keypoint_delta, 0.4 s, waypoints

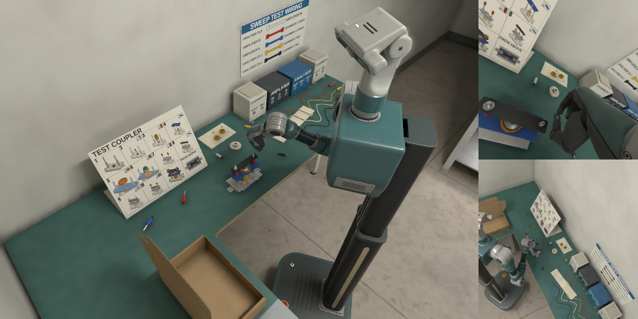R 69 973 996, 0 100 0, -55 0 84, 3, tips 18 33 107, 18 58 108, 7 44 67, -10 41 60, -21 40 54. Base. Camera 1113, 0 72 69, 100 0 0

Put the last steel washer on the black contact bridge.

R495512477497500503502500496t500502499i500497498m500500500r500500500l500500500 B500500500
